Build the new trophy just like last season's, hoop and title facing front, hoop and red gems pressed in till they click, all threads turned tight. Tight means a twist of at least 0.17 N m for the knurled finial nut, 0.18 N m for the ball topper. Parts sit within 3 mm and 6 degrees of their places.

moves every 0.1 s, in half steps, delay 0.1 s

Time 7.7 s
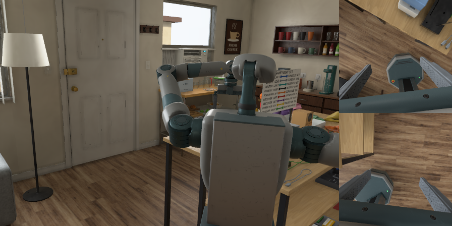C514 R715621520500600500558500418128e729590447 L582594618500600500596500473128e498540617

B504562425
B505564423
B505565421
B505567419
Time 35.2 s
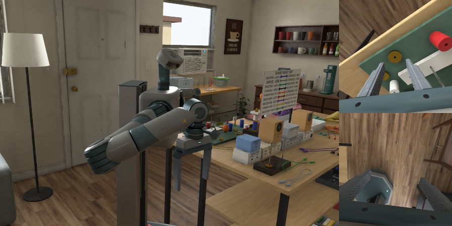C514 R523620480500600499422500437128e448589465 L563661802508596472597500526056e482595785

hold
L500498498
L501498496
hold
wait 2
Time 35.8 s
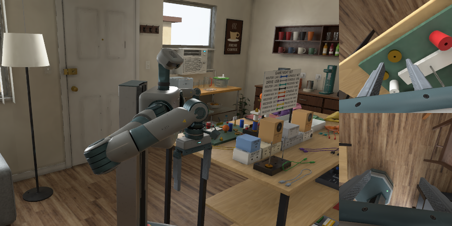C514 R523620480500600499422500437128e448589465 L564661802508596472597500526056e482595785

hold
L500510498
L500522498
L500538500
L498548500
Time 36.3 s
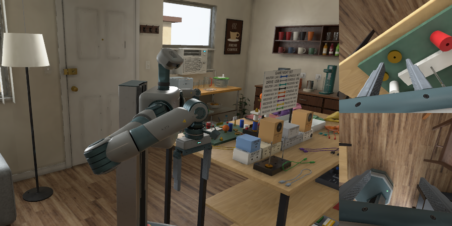C514 R523620480500600499422500437128e448589465 L564663801508596472597500526056e482596785

L498544500
L498532500
L500518500
hold
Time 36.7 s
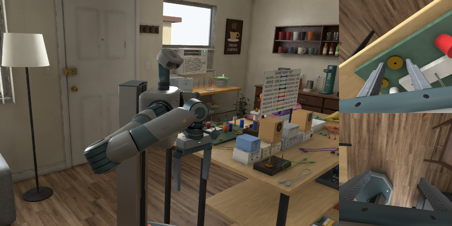C514 R523620480500600499422500437128e448589465 L564670802507596472597500526056e482597785

hold
L498500500500500500477
L498498500
hold
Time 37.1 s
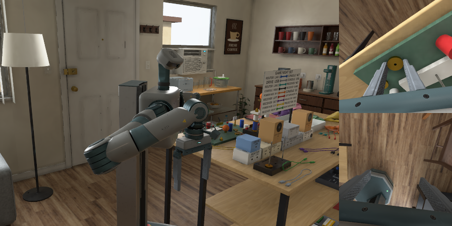C514 R523620480500600499422500437128e448589465 L564670802508596472597500526040e483597785

hold
hold
L500498500500500500490
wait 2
L500486498e500502500
L504472493e498500500
L523462468500496500500e500498500
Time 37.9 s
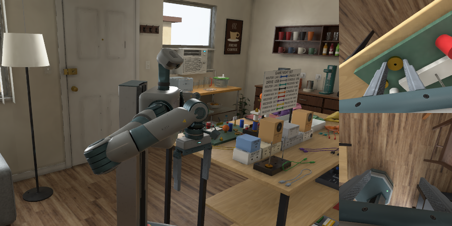C514 R523620480500600499422500437128e448590465 L564669801507596472597500526040e483597785

L546458436500494500500e513492505
L569454402500490500500e525492507
L586452379498490500500e543492511
L598448365498488500500e558490514
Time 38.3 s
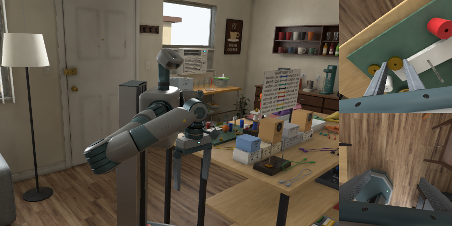C514 R523620480500600499422500437128e448590465 L571663791508596473596500529040e484596785

L600448362498488500500e570486517
L601448360498488500500e582482517
L599448357498488500500e595480516
L599446357498486500500e608478512
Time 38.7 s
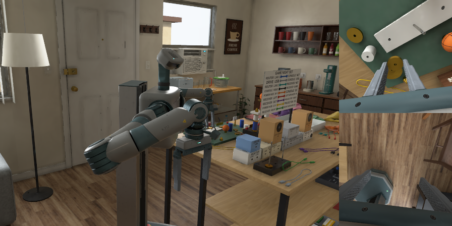C514 R523620480500600499422500437128e448590465 L588655770510596473593500536040e494594788

L601446358498486498500e617476508
L601446360498486498500e624474503
L599446359498488498500e636470496
L599446359498488500500
